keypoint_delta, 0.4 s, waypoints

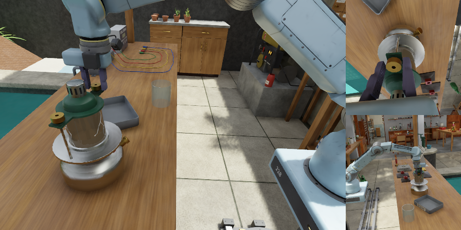R -177 225 474, -1 100 0, 100 1 -8, 33. Base. Camera 460, 3 55 84, 100 -5 0

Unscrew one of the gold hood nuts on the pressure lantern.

R493500489521500537482500463 B500500500
